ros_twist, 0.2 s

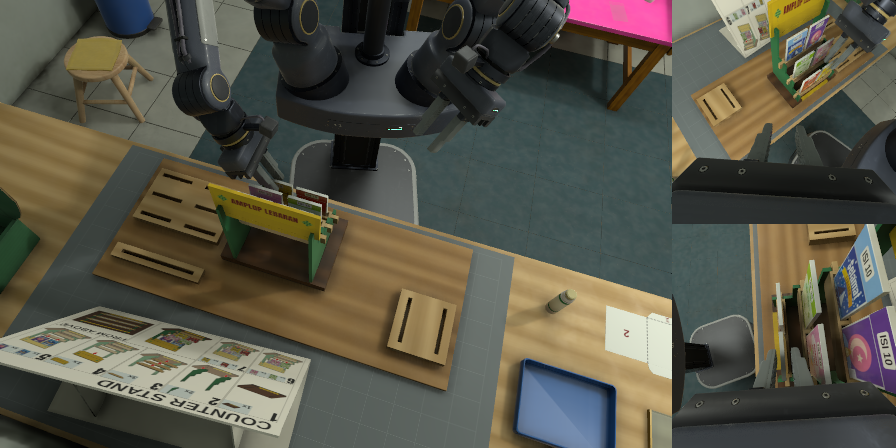R 425 -198 136, 13 46 -88, 96 -27 0, 19. L 410 71 274, 30 -47 -83, -84 -54 0, 31. Base. Camera 914 -93 874, -48 2 -88, -4 100 5

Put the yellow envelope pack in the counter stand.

right_twist: {linear: {x: -0.019, y: -0.053, z: 0.142}, angular: {x: 0.00, y: 0.00, z: 0.00}}
right_gripper: {position: 0.019}
left_twist: {linear: {x: 0.000, y: 0.000, z: 0.000}, angular: {x: 0.00, y: 0.00, z: 0.00}}
left_gripper: {position: 0.031}
cmd_vel: {linear: {x: 0.000, y: 0.000}, angular: {z: 0.00}}
